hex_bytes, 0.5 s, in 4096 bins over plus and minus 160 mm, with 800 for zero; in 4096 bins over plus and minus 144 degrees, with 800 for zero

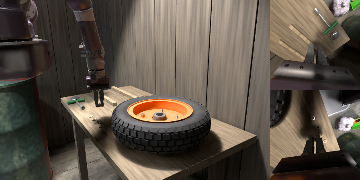R -170 296 870, -1 100 0, -97 -1 -24, 12. L -253 193 1166, 0 100 0, -90 0 43, 13. Base. Camera 380, -1 27 96, 100 4 0

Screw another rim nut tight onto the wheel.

C0B43E4AB804800631EDE800800800800800800DB6800800800
